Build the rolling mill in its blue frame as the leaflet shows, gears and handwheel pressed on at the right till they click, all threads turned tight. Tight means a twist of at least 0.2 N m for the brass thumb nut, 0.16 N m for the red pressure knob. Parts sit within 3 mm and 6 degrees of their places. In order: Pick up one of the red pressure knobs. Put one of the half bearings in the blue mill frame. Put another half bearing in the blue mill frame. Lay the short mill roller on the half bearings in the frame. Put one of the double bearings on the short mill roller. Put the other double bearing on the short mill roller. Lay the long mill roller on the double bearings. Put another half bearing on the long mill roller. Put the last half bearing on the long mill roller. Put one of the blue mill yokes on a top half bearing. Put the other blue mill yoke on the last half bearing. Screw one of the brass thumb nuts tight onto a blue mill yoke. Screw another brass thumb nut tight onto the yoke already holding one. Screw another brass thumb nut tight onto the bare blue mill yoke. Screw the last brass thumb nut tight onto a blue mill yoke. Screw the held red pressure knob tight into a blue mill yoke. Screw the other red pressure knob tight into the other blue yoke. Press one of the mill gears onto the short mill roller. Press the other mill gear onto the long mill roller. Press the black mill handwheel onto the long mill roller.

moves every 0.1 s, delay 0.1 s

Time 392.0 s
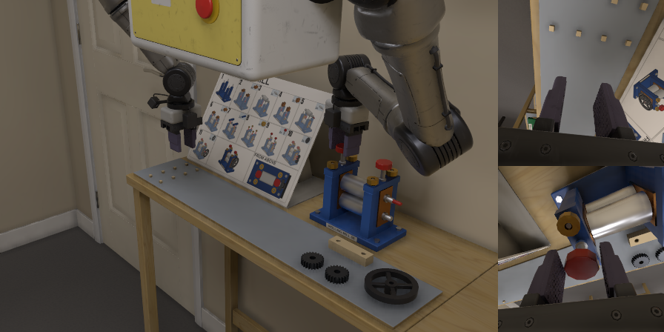C524 R554625555500600500556500417042e578586477 L457641601500600500575500566034e411528600

R500500500500449501500e522483507
R500500500500448501500
R501499500500448500500
R500500500500449500500
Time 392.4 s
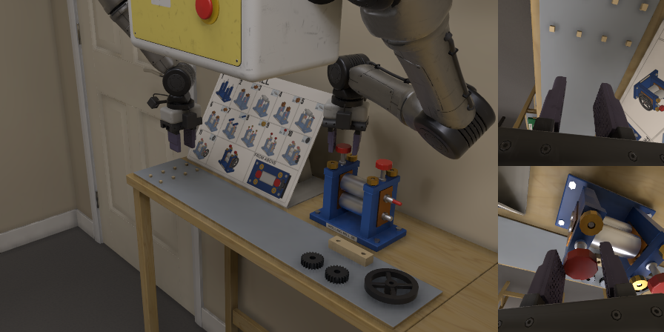C524 R555625555500600500598500479042e587579480 L457641601500600500575500566034e411528600

R499500500500448500500
R500500500500448500500
R500500500500448500500
R501500500499448500500
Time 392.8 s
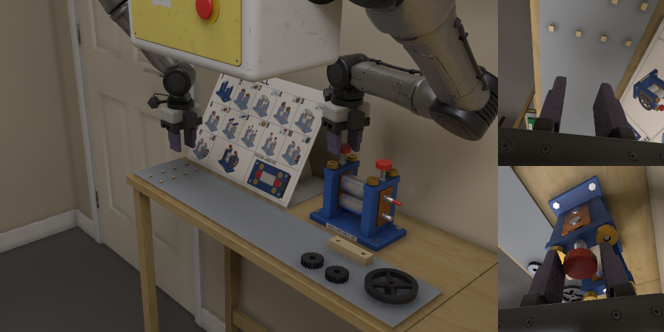C524 R554625555500600500585500552042e592572483 L457641601500600500575500566034e411528600

R500500500499449500500
R500499500500449500500
R500499500500448500500e509481508
R500500500500448500500
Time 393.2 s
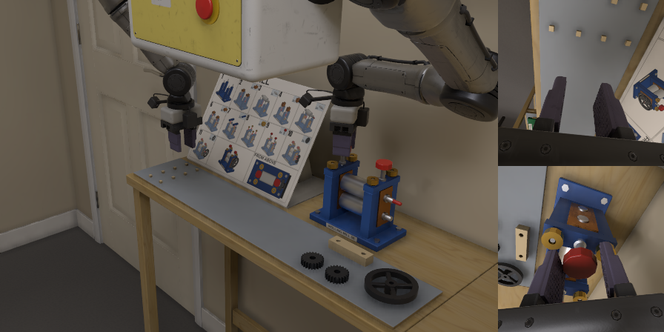C524 R554624555500600500517500599042e597563487 L457641601500600500575500566034e411528600

R500500501500452501485
R500500500500469501500
R500499500500492500500
R500500499500521500500
